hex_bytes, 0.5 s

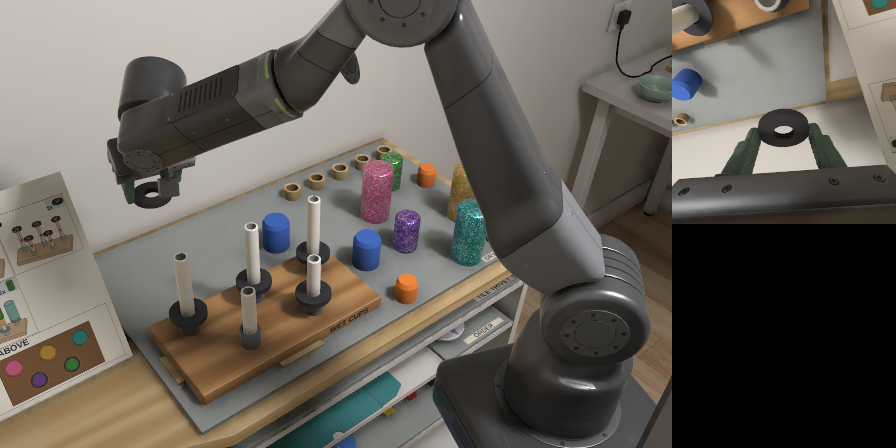R -257 613 857, -21 90 38, -88 0 -48, 55. Base. Camera 839, 2 62 79, 100 -3 0

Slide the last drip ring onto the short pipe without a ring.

D655B96187FE7F980196F800800800
